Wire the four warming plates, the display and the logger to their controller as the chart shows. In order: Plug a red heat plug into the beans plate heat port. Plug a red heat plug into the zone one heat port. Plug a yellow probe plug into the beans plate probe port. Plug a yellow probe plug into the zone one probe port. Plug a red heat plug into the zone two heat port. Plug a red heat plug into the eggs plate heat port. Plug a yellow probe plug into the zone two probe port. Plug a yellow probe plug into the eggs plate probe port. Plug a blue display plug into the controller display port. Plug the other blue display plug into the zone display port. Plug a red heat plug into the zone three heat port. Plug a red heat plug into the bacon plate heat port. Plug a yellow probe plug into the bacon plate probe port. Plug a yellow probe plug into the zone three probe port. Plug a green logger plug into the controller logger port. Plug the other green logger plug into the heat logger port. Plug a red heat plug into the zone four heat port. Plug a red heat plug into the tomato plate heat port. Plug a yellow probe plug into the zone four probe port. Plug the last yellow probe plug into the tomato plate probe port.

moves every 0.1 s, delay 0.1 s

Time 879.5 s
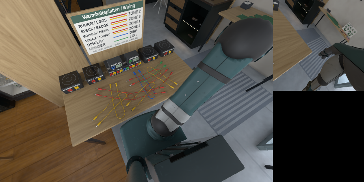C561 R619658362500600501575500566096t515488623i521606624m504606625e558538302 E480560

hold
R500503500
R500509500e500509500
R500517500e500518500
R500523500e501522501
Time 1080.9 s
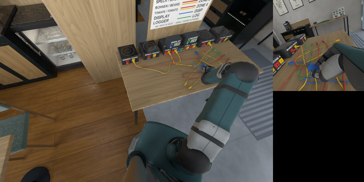C562 R643672400488552585599499514005t516533624i515560625m506545562e594577306 E525562

B474499554
B479499542
B488499525
hold
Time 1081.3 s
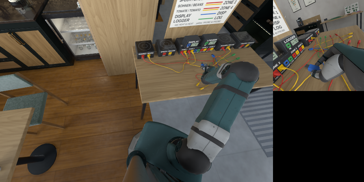C562 R643672400488552585599499514005t515533624i515561625m506545562e594577306 E525562

R502501500
R501501500
hold
hold
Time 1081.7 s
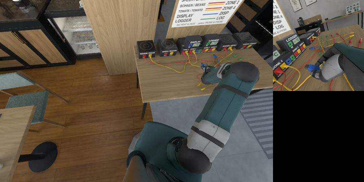C562 R643672400488552585599499514005t515533624i515561625m506545562e592577306 E525562

hold
hold
hold
hold
R501500499
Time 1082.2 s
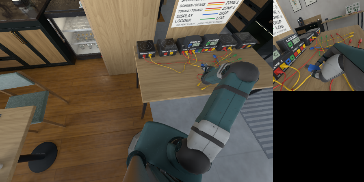C562 R643672400488552585599499514005t515533624i515561625m506545562e592577306 E525562

R505500493500501500500t502507499i501491497
R511500486500503500500
R519499478500505500500
R525499470500506500500
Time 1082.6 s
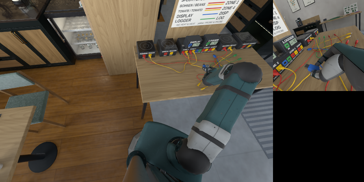C562 R648672394492552585599499510005t515533625i516560625m506545562e595576303 E525562

R528500465500507500500
R530500463500507500500
R531500463500508500500
R531500463500508500500
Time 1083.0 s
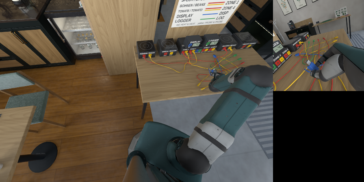C562 R661672378501551586600499499005t516532625i516560625m506545562e600574297 E525562

R529500464499507500500
R526500468499507500500
R521500476500505500500
R514500484500504500500
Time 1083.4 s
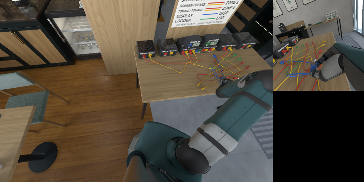C562 R672672366509552585600499490005t516532625i516560625m506545562e604572292 E525562

R507500492
hold
hold
hold
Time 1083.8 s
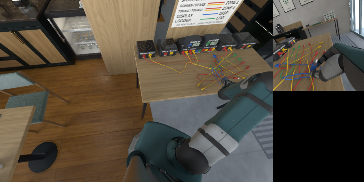C562 R674672363511552585599499488005t516532625i516560625m506545562e606572290 E525562

hold
B502500505
B508500517
R500500500 B516500533
R499501502 B524501550
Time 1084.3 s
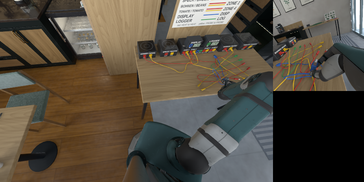C562 R674672363511552585599499488005t516532625i516560625m506545562e606572293 E525562

B529502565
R499500501 B532503573
B534503575
B534503572
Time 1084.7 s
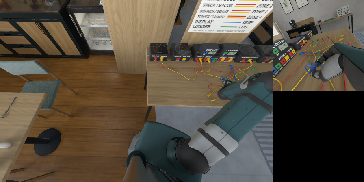C562 R674672363511552585599499488005t516532625i516560625m506545562e605572294 E525562

B532503567
B527502557
B521502543
R500499499 B513501528
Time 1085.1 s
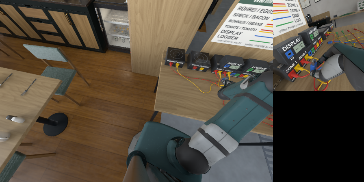C563 R674672363511552585599499488005t516532625i516560625m506545562e606572290 E525562

R500499499
R500499498
hold
R500500501
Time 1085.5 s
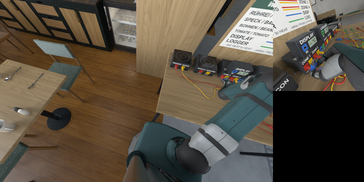C562 R674672363511552585599499488005t516532625i516560625m506545562e606572290 E525562

hold
hold
hold
hold
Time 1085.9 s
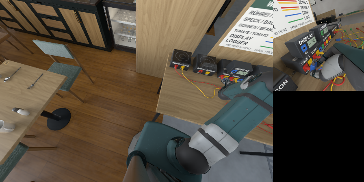C562 R674672363511552585599499488005t516532625i516560625m506545562e606572290 E525562

R500500500
hold
E489500
E463500
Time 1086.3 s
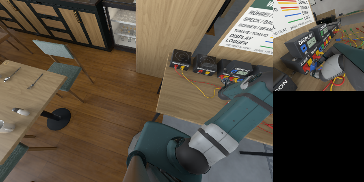C562 R674672363511552585599499488005t516532625i516560625m506545562e606572291 E525562

E429500
E398500
E378500
E374500
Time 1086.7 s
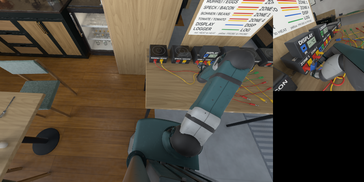C562 R612672420478552583597499526005t516532625i516560625m506545562e576572327 E503562

Rt500509497i501493498 E387500
E415500
hold
hold
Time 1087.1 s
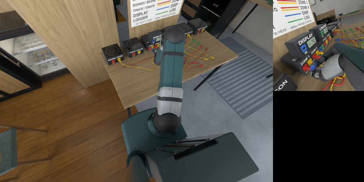C562 R527672450447552567578499563005t516533624i516560625m506545562e531572350 E479562

hold
hold
hold
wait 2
R500500497497498496500
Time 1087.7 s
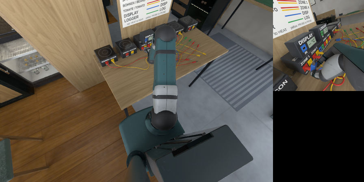C562 R521672451445552565576499565005t516533624i516560625m506545562e528572351 E478562

R500501494494496492500
R499502490490493488500
R499503487487490484500
R499504485485488482500i502491497
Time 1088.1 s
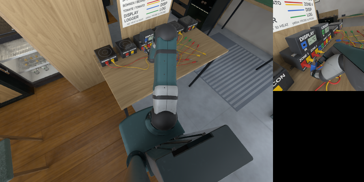C562 R521673448448563557572497569005t516533624i516560625m506545562e528569349 E478562

R500504485485487482500
R499504486485485483500t501511497i502489497
R498505486485484483500t501513496i501488496
R495506487489482483500t502515495i502486495
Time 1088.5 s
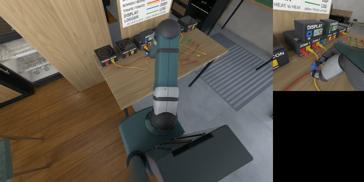C562 R522676440460586531556496583005t516533624i516560625m506545562e528563346 E478562

R493507489492481484500t502517494i503484494
R491508490494480484500t501511497i502490497
R489509491496479484500t500507498i500493498
R488510491498478484500t501507498
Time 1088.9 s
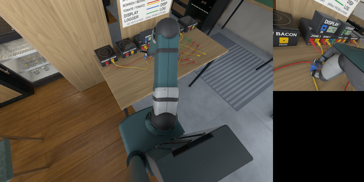C562 R519680434481598508525497597005t516533624i517560625m506545562e526562345 E478562

R489509490498478485500
R489509490498479486500
R490508491498481487500
R492506494498485490500
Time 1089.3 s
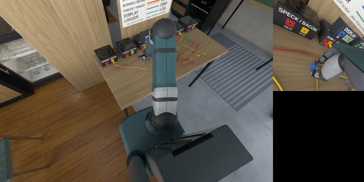C562 R516684430500600503496497600005t516533624i516560625m506545562e523563345 E478562

R494504496499490494500
hold
R499501499500499499500
R499500500500500500500
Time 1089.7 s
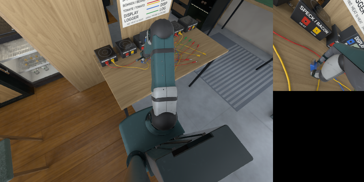C562 R514686428510599502480500598005t516533624i516560625m506545562e522563346 E478562

hold
R499500500
R498504499
R496508498500499500500
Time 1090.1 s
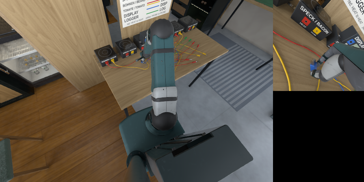C562 R514686428510599502479500598005t516533624i516560625m506545562e522564346 E478562

R494508498
R492506498500499500500
R492505498500498500500
R493505499
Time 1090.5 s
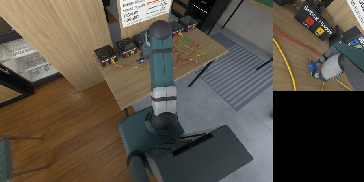C562 R511689427510599502477500597005t516533624i516560625m506545562e520565347 E478562

R496503499
hold
R499500500
hold
